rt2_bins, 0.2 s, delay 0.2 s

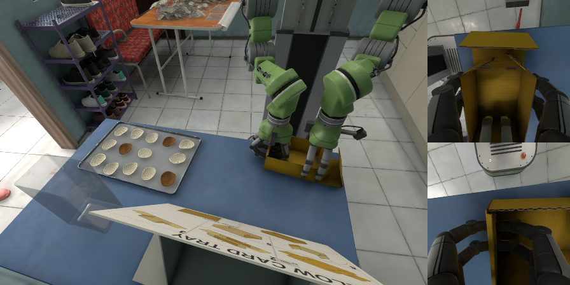R 432 -91 12, 0 -1 -100, 9 100 -1, 3, tips 18 -16 128, 18 2 125, -18 2 126, -18 -16 127. L 445 31 45, 0 0 -100, 100 -8 0, 113, tips 19 62 148, 18 -67 149, -18 -69 149, -18 61 148. Base. Camera 901 -126 555, -65 -21 -73, -26 96 -5

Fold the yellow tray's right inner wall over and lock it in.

0 128 128 126 128 128 128 255 128 128 128 128 128 128 128 128 128 128 128 128 128 128 128 128 128 128 36 128 128 128 128 129 128 128 128 128 128 128 128 128 128 128
